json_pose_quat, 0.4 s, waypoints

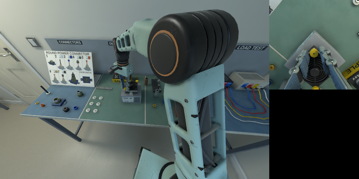R 383 398 149, 0 0 -100, 18 98 0, 28. Camera -6 166 589, 64 27 -72, 38 -92 0
{"arm": {"position": [0.383, 0.398, 0.149], "rotation": [0.001, -0.092, -0.996, -0.002], "gripper": 0.028}}

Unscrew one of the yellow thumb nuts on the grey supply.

{"arm": {"rotation": [0.004, -0.508, -0.861, 0.000]}}
